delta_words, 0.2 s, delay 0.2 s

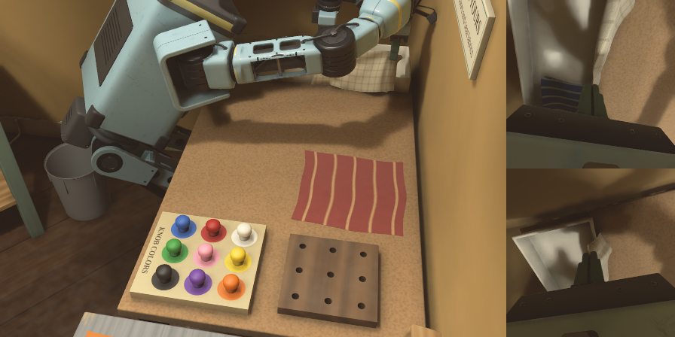R 396 815 1370, 0 100 1, -17 1 -98, 2. L 205 807 1408, 1 100 -1, -19 -1 -98, 2. Base. Camera 1730, -1 67 74, 100 1 0

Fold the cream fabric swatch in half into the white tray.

R right 0 open 3 L right 0 close 2 B506511500
